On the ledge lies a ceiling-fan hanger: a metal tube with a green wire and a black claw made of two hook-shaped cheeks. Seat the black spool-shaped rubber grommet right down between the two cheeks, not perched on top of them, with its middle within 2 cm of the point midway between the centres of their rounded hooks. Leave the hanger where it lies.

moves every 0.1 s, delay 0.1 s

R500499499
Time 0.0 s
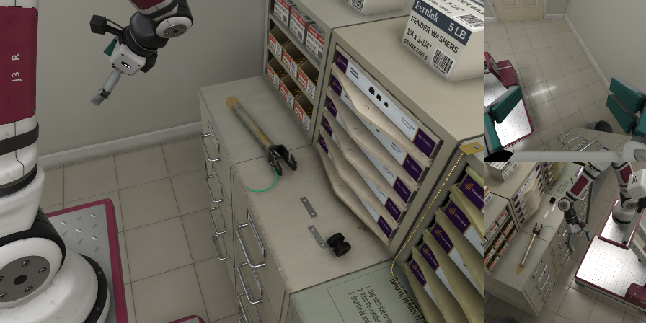C545 R424608419431568523511478597120e448508341

R506501496501499499500
R516505490503497497500
R527508484506494493500
R535511480509492490500
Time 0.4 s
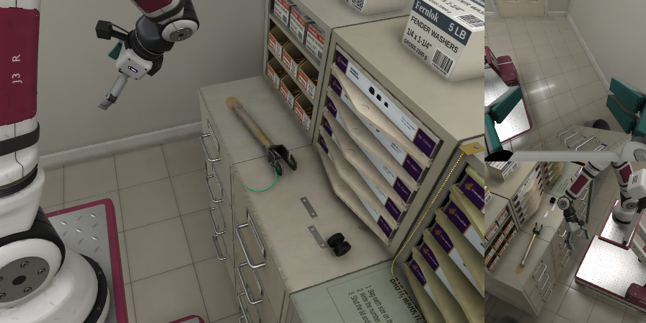C545 R427609417432569523508476597120e449508341

R537512480509490489500
R535512480509489488500
R533512481508489487500
R530511483508489487500
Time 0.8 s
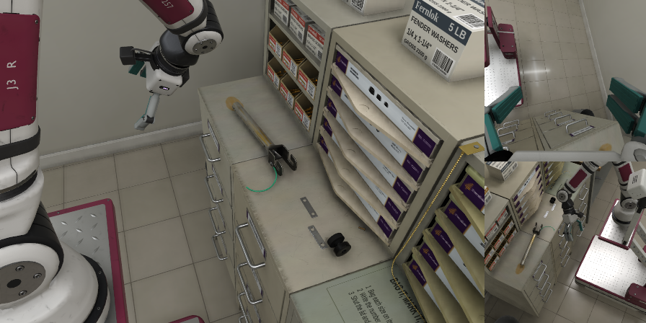C545 R444615408441577524487461591120e451508337

R529510484508489487500
R527509484507489487500
R525508485506488487500
R526508486505488486500
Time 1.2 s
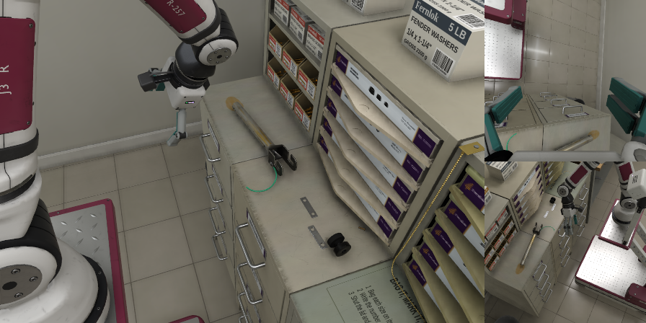C545 R457620401453585524463456582120e452507334

R525507487505489487500
R524507487505488487500
R523508486504488486500
R523508486503488486500
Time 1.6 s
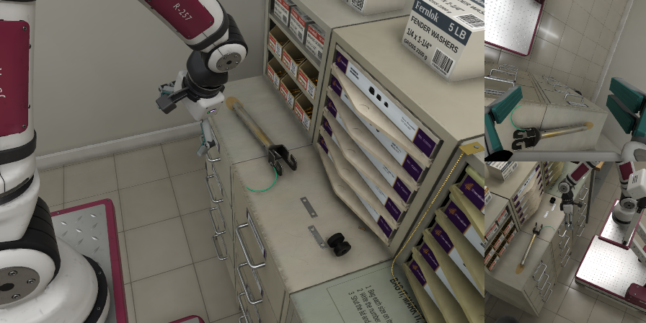C545 R468624395466591524440459569120e451507331

R523507487503488487500
R523507487503487486500
R522507487502488486500
R523507487501488486500
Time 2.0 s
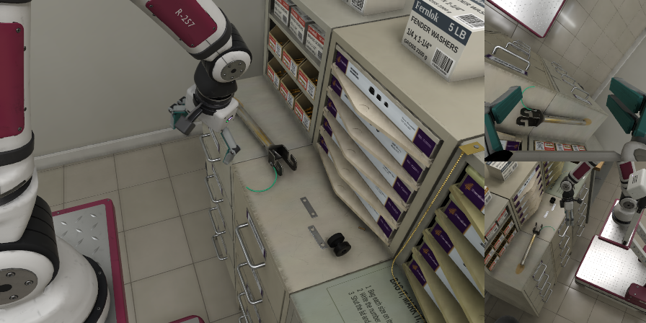C545 R478628389480595523421471554120e451506330

R523507487500487487500
R523507487500487487500
R523507487500487487500
R524507486499487486500
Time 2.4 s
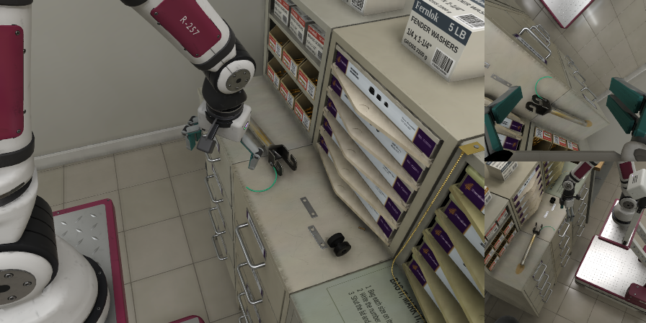C545 R489632384495598521408487536120e452506329

R524507487498487486500
R523507487498487487500
R524507486497486488500
R526508485497487488492
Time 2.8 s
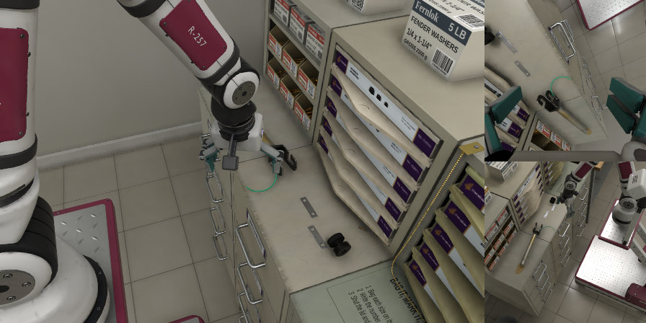C545 R498635379508598520402505519120e454507328

R527508484496487487500
R528508483495486488480
R529509484495486488500
R531510482495487488480
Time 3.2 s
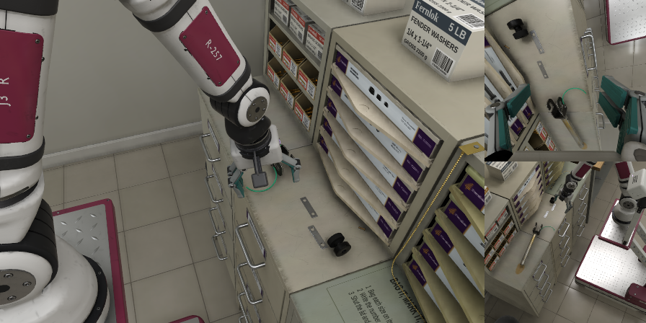C545 R511640371523596517403524494099e457508330

R533510480494487489500
R537511479493487489477
R540513478494488490500
R540513477495490492491
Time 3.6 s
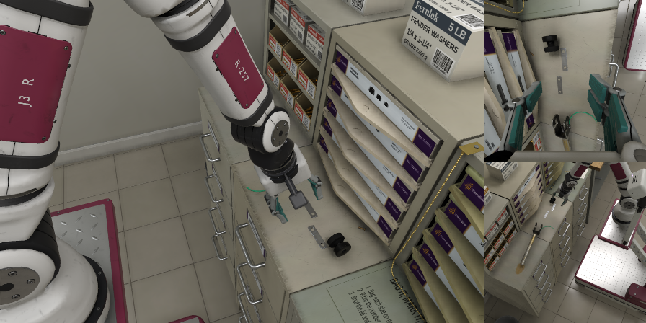C545 R527645363535592515412538471065e464512334

R535511478496493494500
R525507485
R515503491
hold
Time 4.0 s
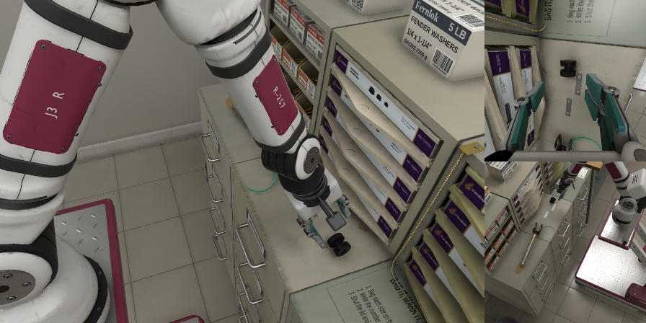C545 R540650355540591514418542462062e474518334

hold
hold
hold
hold
R500498499
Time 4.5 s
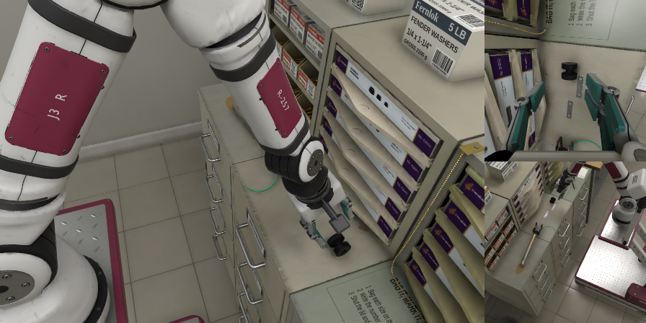C545 R541650355540591514418542462062e475518334

hold
R500498500
hold
hold
R504505501499500503490
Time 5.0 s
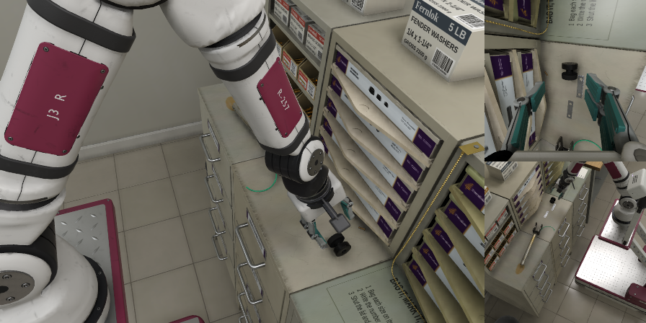C545 R541650355540591514418542462062e475518333

R510511503497501506500
R512516503495501508500
R509518503494501509500
R507521502495501508500
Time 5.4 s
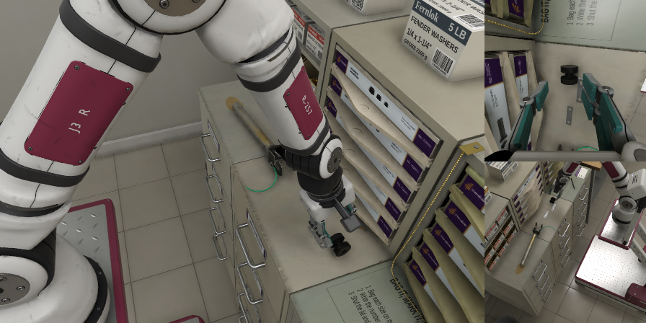C545 R545656356531595508414532461052e482522332

R506522502496500507500
R504521501497500504500
R503518499499500501500
R501515500
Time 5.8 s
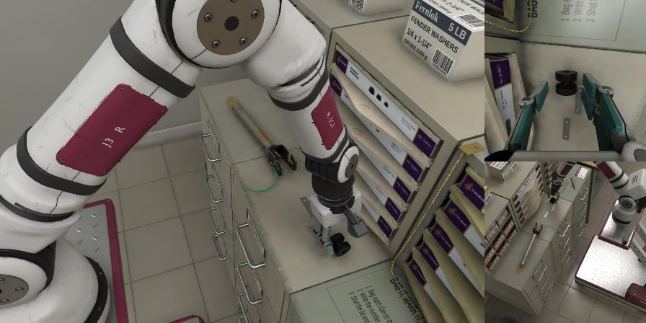C545 R547664357523597503411522460052e491531333

R501512500
R500506500
hold
hold
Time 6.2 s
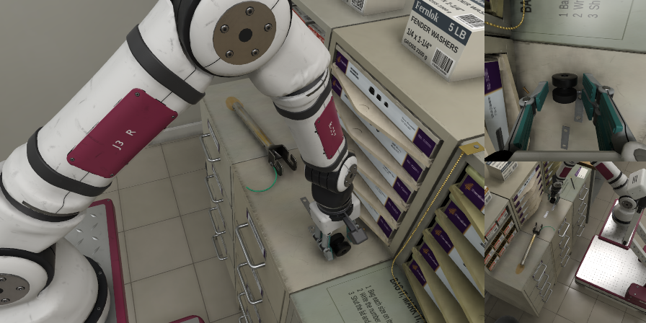C545 R548670357523597503411522460052e494535335

hold
R499499500500500500477
hold
hold
hold
